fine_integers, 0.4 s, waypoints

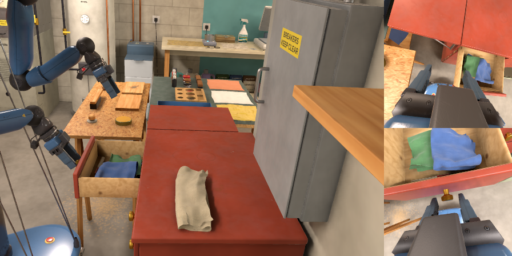R 300 -78 857, 59 -1 -81, -1 -100 0, 51. L 420 180 1050, 53 -12 -84, 0 -99 14, 78. Base. Camera 642 -1262 1530, 8 91 -40, 100 -6 6
30007,-7779,85713,29820,-97,9680,5127,42049,18038,105049,28880,538,8250,7823,0,0,0

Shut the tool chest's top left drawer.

30807,-7659,83962,29732,-129,10137,5126,42051,18042,105043,28879,539,8250,7823,-11,6,0
